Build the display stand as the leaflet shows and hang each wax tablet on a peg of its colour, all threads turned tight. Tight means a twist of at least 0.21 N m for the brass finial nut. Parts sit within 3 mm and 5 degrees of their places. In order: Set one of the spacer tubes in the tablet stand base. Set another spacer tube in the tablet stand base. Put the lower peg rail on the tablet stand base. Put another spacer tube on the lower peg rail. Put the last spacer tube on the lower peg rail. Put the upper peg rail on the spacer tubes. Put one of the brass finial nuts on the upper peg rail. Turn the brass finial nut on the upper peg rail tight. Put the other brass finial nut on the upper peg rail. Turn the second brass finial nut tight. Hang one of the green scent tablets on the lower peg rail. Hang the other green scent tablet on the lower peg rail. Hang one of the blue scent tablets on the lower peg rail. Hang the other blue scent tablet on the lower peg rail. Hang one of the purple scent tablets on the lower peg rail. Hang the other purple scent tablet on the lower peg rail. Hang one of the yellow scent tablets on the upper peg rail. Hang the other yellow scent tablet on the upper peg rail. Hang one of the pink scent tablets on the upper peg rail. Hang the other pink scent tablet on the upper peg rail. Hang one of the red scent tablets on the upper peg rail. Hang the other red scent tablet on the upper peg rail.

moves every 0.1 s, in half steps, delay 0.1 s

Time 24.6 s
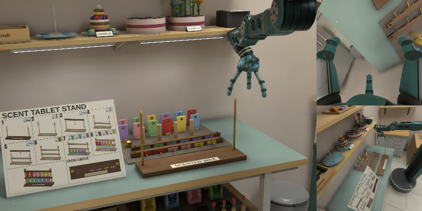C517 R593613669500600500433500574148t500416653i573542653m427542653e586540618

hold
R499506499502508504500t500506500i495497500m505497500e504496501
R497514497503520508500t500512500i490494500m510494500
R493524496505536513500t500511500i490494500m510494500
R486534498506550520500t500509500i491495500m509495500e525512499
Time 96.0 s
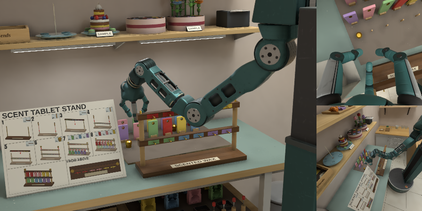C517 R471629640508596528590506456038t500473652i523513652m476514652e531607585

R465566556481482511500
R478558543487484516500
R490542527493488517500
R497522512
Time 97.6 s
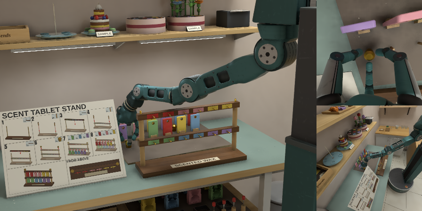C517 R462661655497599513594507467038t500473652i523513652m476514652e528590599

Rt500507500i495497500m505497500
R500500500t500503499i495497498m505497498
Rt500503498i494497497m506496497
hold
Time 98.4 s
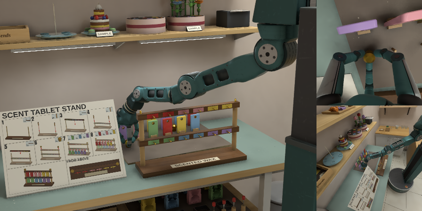C517 R462662655497599513594507468027t500479651i519511652m481511652e528590599

R502424489t500505498i493496497m508495497
R505414482499498497500
R506408473496494495500
R510398456495490497500
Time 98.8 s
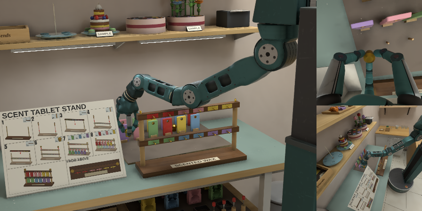C517 R463647652498599513595507468026t500479652i518511652m481511652e530597596

R515392441497486501500
R522396428500480507500
R525402418502476511500
R523414407504470512500
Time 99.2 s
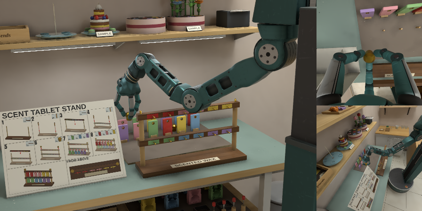C517 R465627642496599511597506476026t500479652i518511652m481511652e531600593

R517422398504464515500
R501430393506454513500
R484436391508448510500
R464440392509444508500
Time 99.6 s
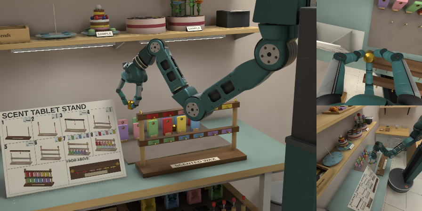C517 R469607619481597513598519505026t500479652i518511652m481511652e531605588

R449444392507442507500
R440448395506444509500
R436452397506448509500
R437454396506452509500
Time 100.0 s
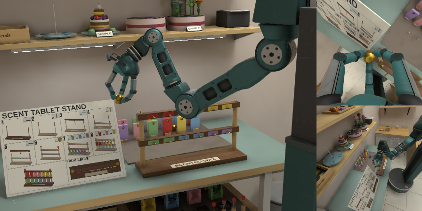C517 R459595595470595509586523546026t500479652i518511652m481511652e523600581

R439458397505456511500
R438460394507458512500
R440462395507462512500i493495497m507495497
R441464401506466513500i493495497m507495497
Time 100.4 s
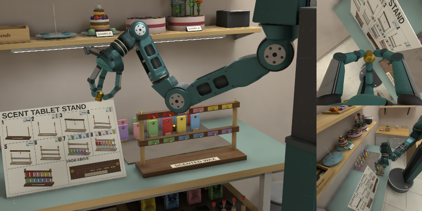C517 R445586572462592502564525573026t500479652i518511652m481511652e514592572

R445466409504468512500i493495497m507494497
R458472429503474509500i493495497m507494497
R473482453503484507500i493495497m507494497
R488490478502492504500i493495496m507494496
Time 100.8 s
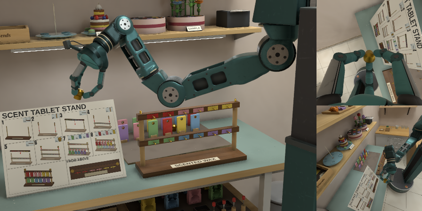C517 R433579552455589496543525587026t500479652i518511652m481511652e507584563

Ri493495496m507494496
Ri493495496m507494496
Ri493495497m507494496
Ri493495497m507494496
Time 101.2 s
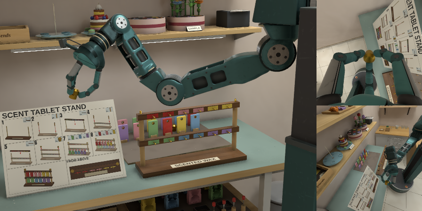C517 R431578549453588496539525589026t500479652i518511652m481511652e507582561

Ri493495497m507494496 B500500492
Ri493495497m507494497 B500500479
R501500503i493495497m507494497 B500500463
R501500506i493494497m507494497 B500500450
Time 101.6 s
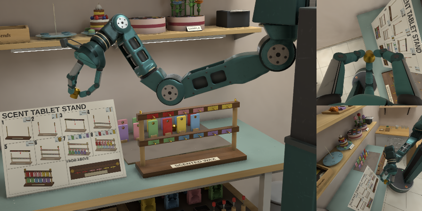C517 R432578554453588497541525588026t500479652i518511652m482511652e507583563

R503498506i493494497m507494497 B500500440
Ri493494497m507494497 B500500433
R502498501t500505499i493494497m507494497 B499500430
Ri493494497m507493496 B499500429
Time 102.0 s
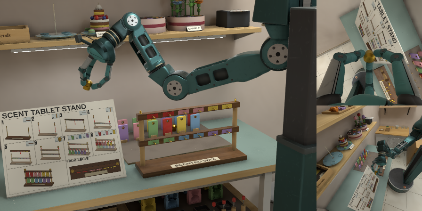C517 R438578583453588505556525579026t500479652i518511652m481511652e515583579

Ri494494497m507493496 B499500431
Rt500505498i494494497m507493496 B499500437
Ri493494496m507493496 B499500448
Ri493494496m507493496 B499500459
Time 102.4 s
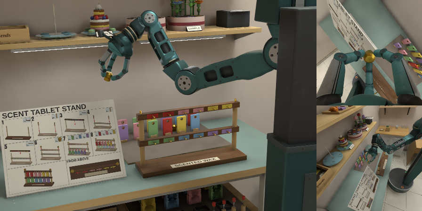C517 R451578611455588513570525567026t500479652i518511652m482511652e526583595

Ri494494496m507493496 B500500473
R498498496i494494497m507493496 B499500487
R496500496i494494497m507493496 B493500492
R498500496500500500500i494494497m506493496 B481500482
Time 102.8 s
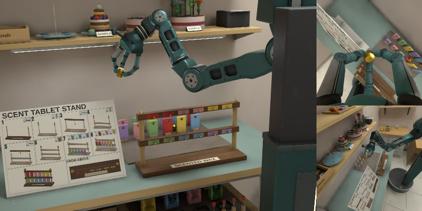C517 R461578627457588518577525559026t500479652i518511652m482511652e532583601

Ri494494497m506493496 B467501464
R505494492i494494497m506493497 B455502445
Ri494494497m506493497 B446503435
R504494496i494494497m506493497 B441504431
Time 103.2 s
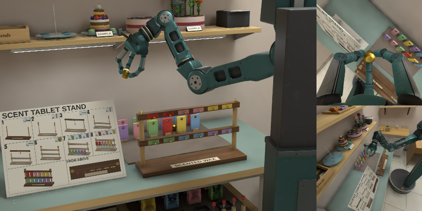C517 R469579625459589521581525553026t500479652i518511652m481511652e538583593

R500498500i494494497m507493496 B441505432
Ri494494497m507493496 B446504438
Ri494494497m507493496 B454504448
Ri494494497m506493497 B465503461
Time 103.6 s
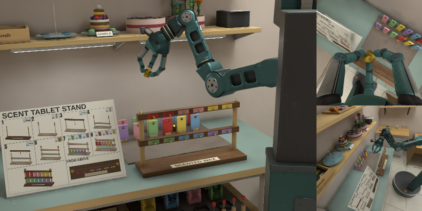C517 R489578621463588529590525537026t500479652i518511652m481511652e551582578

R501502504i494494497m506493497 B480502477
R499502504i494494497m506493497 B493502496
R498504507i494494497m506493496 B500502515
Ri494494497m506493496 B501502533
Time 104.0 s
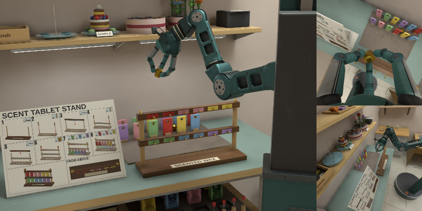C517 R497578619465588532592525529026t500479652i518511652m481511652e556583571

R495500497i494494497m506493496 B501502548
Rt500506498i494494497m506493497 B500502559
Ri494494497m506493497 B500502565
R500498498i494494497m506493497 B500502565
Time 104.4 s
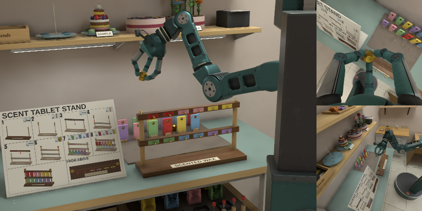C517 R480578606462588527587526541026t500479652i518511652m481511652e544583566

Ri494494497m506493496 B500502560
Ri494494497m506493496 B499502550
Ri494494497m506493496 B499502535
R504498500i494494497m506493497 B500502519
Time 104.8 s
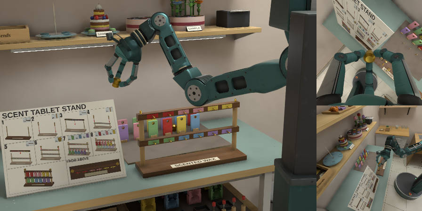C517 R459578584458588520579525556026t500479652i518511652m481511652e530583555

Ri494494497m506493497
R505500507t500506497i494494497m506493497
R504500504i494494497m506493497
Ri494494497m506493497
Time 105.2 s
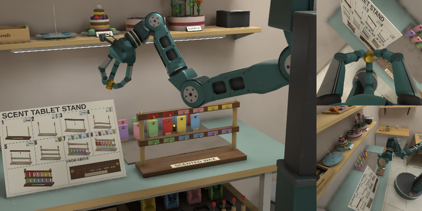C517 R456578579457588518577525559026t500479652i518511652m481511652e528583554

Ri494494497m506493497
Ri494494497m506493497
Ri494494497m506493497
Ri494494497m506493497
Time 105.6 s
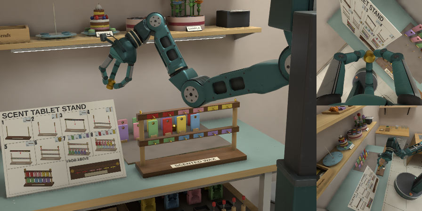C517 R456578580457588518577525559026t500479652i518511652m481511652e528583554

Ri494494497m506493497
Ri494494497m506493496 B500500500
R509506507498502496500i494494497m506493496
R522520520497502492500i494494497m506493496
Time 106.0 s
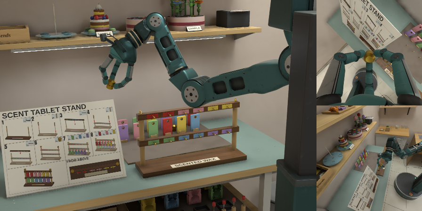C517 R456578580457588518577525559026t500479652i518511652m481511652e528583554

R543538540491506483500i494494497m506493497
R561556557488508477500i494494497m506493497
R573568566486508473500i494494497m506493497
R575572567486508471500i494494497m506493497
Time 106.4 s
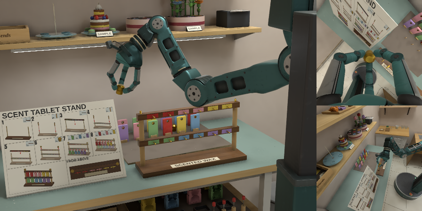C517 R465586588468594515582519554026t500479652i518511652m481511652e532583558

R560562551490508475500i494494497m506493497
R537548531494506481500i494494497m506493497
R517530513497502490500i494494497m506493497
R506510504i494494497m506493497
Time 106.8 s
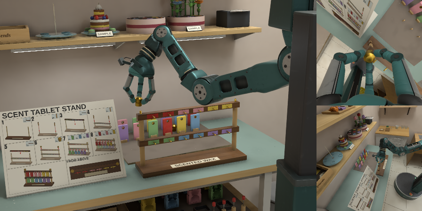C517 R479601599486599507587508549026t500479652i518511652m481511652e538584563

Ri494494497m506493497
Ri494494497m506493497
Ri494495497m506493496
Ri494495497m506493496
Ri494495497m506493496
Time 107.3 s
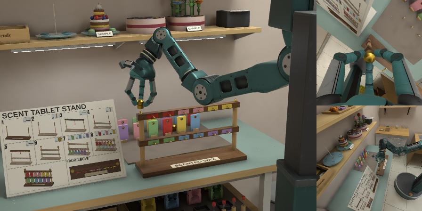C517 R479602599488599507587507549026t500479652i518511652m481511652e538584563

Ri494494497m506493497
Ri494494497m506493497
R500498500i494494497m506493497
Ri494495497m506493497
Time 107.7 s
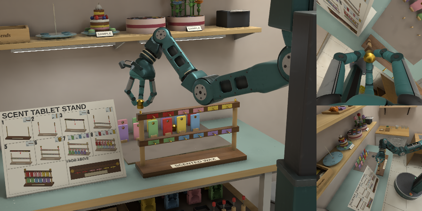C517 R479602599488599507587507549026t500479652i518511652m481511652e538584563

Ri494495497m506493497
Ri494495497m506493497
R500504498498502498500i494495497m506493497
R500512498i494495497m506493497
R500514500i494495497m506492497
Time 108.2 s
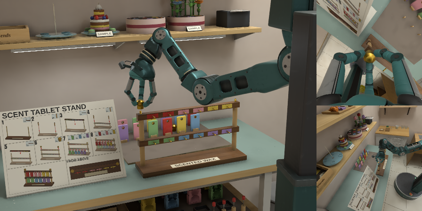C517 R479603599489599507588507548026t500479652i518511652m481511652e538584563

R502514500i494495497m506492496
R502514500i494495497m506492496
R500512500i494495497m506492496
R500506500t500505498i494494497m506493497
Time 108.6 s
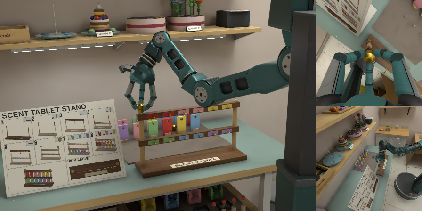C517 R479606599489599507588507548026t500479652i518511652m482511652e538586563

Ri494494497m506493497
Ri494494497m505493497
Rt500506498i494494497m505493497
R500500498500502500500t500507497i493493496m507492496
R500500498500512500500t500508497i492493496m508491496
R500500498500532500500i491492496m508491496
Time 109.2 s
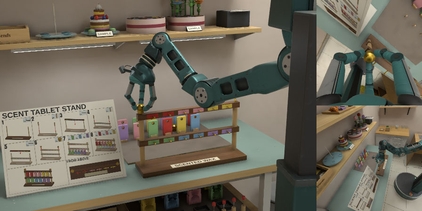C517 R479606599489599507588507546026t500479652i519511652m482511652e538586563

R500500498500566500500i491492496m508491496
R500500498500594500500i491492496m508491496
R498500496500606500500i492492495m508491495
R498500498500604500500i492492495m507491495
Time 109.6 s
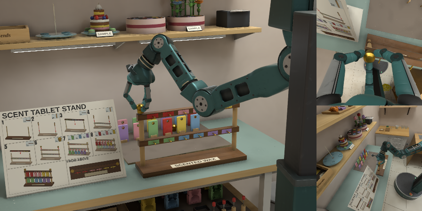C517 R479606599494599511600507494026t500479652i518511652m482510652e537592558

R498500498502574500500i492492495m507491495
R498500498502538498500t500506498i494495497m505494497
R500500498499506492500t500502499i498498499m502498499
R498500498497480486500t500499500i501500500m499500500
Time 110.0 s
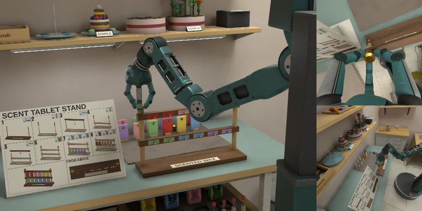C517 R479607599501599513587506451026t500479652i519511652m482510652e533594552

R498500500492446475500t500499500i501501500m499501500
R498500500489420469500t500498500i501501500m498501500
R498500502486408475500t500498500i501501500m497501500
R500500502485404487500t500497500i502501500
